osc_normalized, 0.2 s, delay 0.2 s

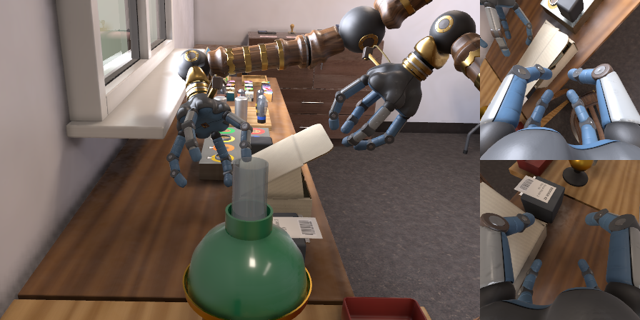R 683 76 123, -42 65 -63, 89 15 -44, 133, tips 0 -77 179, 76 0 179, 0 76 179, -77 0 179. L 416 -65 188, 61 3 -79, 15 -99 8, 50, tips 0 35 178, 35 0 179, 0 -35 179, -35 0 179. Base. Camera 367 916 494, 27 -89 -37, -95 -30 2

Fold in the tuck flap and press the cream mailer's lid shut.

[0.003, 0.000, -0.002, 0.000, 0.000, 0.000, -0.37, 0.000, 0.000, 0.000, 0.000, 0.000, 0.000, 0.000, 0.000, 0.000, 0.000, 0.000, 0.000, 0.002, -0.001, -0.015, -0.007, 0.000, 0.015, 0.48, 0.000, 0.000, 0.000, 0.000, 0.000, 0.000, 0.000, 0.000, 0.000, 0.000, 0.000, 0.000, 0.000, 0.000, 0.000]
